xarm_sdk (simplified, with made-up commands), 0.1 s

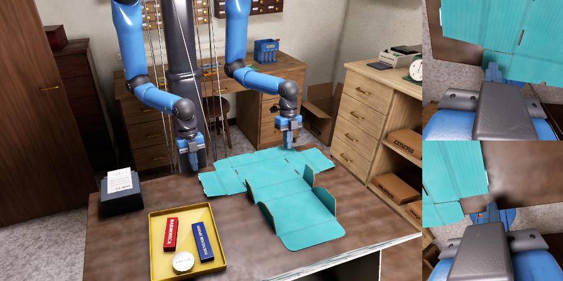R 380 -111 881, 21 2 -98, -3 -100 -3, 0. L 392 280 880, 21 -4 -98, -3 -100 4, 0. Base. Camera 1208 -308 1536, -80 26 -54, 34 94 -5
right.set_servo_cartesian([380.0, -110.6, 881.2, -178.3, -11.9, -1.9])
right.set_gripper_position(0)
left.set_servo_cartesian([392.0, 280.2, 880.2, 177.8, -12.0, -1.2])
left.set_gripper_position(0)
base.move(0.0, 0.0, 0.0)

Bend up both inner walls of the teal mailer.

right.set_servo_cartesian([389.6, -117.2, 897.9, -178.2, -12.4, -2.4])
left.set_servo_cartesian([399.9, 289.0, 896.9, 177.8, -11.9, -1.2])
